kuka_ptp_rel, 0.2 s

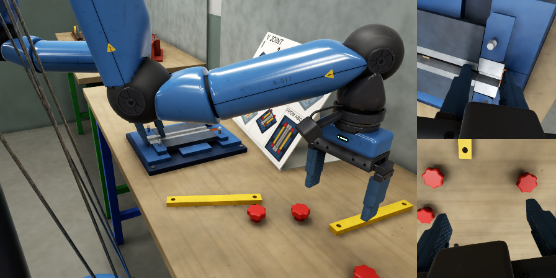R joints 42 7 101 0 -108 -42, 374 -483 981, 0 0 -100, 0 -100 0, 94. L joints -47 -18 110 -9 -81 -52, 300 26 899, 25 -5 -97, -95 16 -25, 37. Torso joints 832. Base. Camera -58 -713 1303, 53 72 -45, 81 -59 1

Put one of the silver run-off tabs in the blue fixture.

R: PTP_REL {A1 0.03, A2 -0.05, A3 0.09, A4 0.01, A5 -0.02, A6 -0.02}
L: PTP_REL {A1 -0.09, A2 -0.47, A3 1.98, A4 0.01, A5 -1.49, A6 -0.15}
L: GRIP(36.6)
